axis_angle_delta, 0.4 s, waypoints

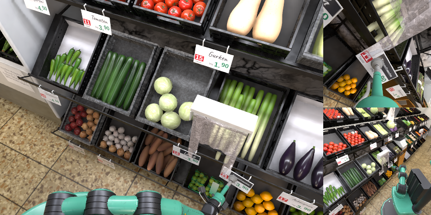R 23 -715 792, 50 -82 -26, -24 -42 88, 0. Camera -293 -276 2028, 55 -17 -82, -32 -95 -2

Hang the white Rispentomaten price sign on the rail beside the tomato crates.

position: -2.1 2.1 0.2; rotation: 0.51 0.28 -0.81 9.1
